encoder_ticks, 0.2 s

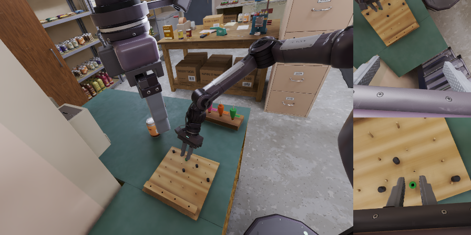R joints 74 39 -103 77 -38 7 -119, 578 -123 48, 20 46 -87, 92 -39 0, 24. L joints 159 1 -146 82 -53 75 -155, 504 86 513, 0 0 -100, -71 71 0, 110. Torso joints 832. Base. Camera 348 277 677, 38 -66 -64, -91 -37 -17
2889,2494,878,2927,1611,2132,690,24,3862,2057,384,2983,1449,2902,287,110,832,0,0,2048

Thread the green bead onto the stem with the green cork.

2883,2490,877,2919,1616,2133,687,24,3862,2057,384,2982,1449,2902,287,110,832,0,0,2048
